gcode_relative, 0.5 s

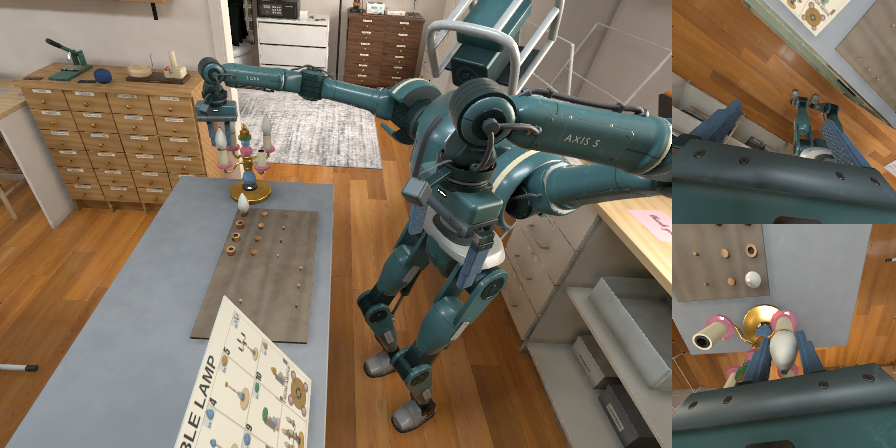R 559 -451 228, 1 1 -100, 96 -26 0, 33. L 370 348 402, 0 0 -100, 0 -100 0, 110. Base. Camera 688 653 763, -34 -71 -62, -92 40 5

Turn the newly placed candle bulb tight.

T1 G91 G1 X0.1 Y0.0 Z-0.3 A-0.1 B0.7 C-55.8 S29.7
